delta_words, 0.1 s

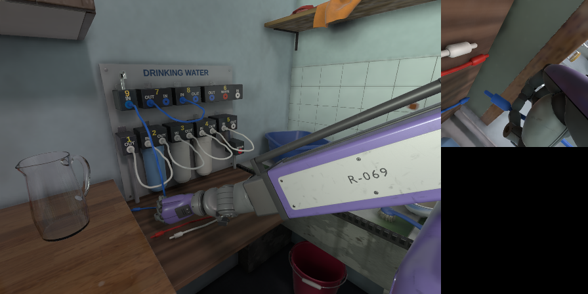R -184 356 551, -59 12 80, -77 24 -60, 0, tips 18 40 104, 20 54 103, 7 33 70, -8 29 64, -17 31 57. Base. Camera 462, -1 31 95, 100 3 0

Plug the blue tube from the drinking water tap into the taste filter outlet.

R right 15 up 10 away 1 tipaway 1 ccw 2t504523480i505479480m500500500r500500499l500500501
